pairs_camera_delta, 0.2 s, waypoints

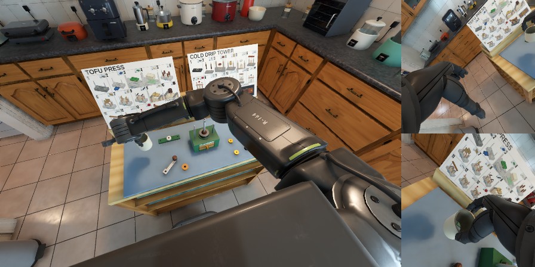R -259 22 595, 1 59 81, -31 -77 56, 53, tips 13 7 105, 20 72 105, 5 73 105, -9 35 47, -18 35 43. L -545 124 250, 0 58 81, 29 78 -56, 81, tips 13 10 103, 18 -89 104, 3 -89 105, -11 -90 102, -24 -88 86. Base. Head -17 54. Camera 1463, 0 -58 -81

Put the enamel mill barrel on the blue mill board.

R: position x=+2 y=+43 z=+60 rotation rx=+0.3 ry=-0.2 rz=+0.2 grip=-14 thumb thumb_x=+1 thumb_y=+19 thumb_z=-2 index index_x=-1 index_y=-9 index_z=-1 middle middle_x=+0 middle_y=-10 middle_z=-2 ring ring_x=+0 ring_y=-1 ring_z=+0 little little_x=+0 little_y=+0 little_z=+0 | L: position x=+0 y=+0 z=+0 | base forward=+0 left=+0 turn_left=+0.0
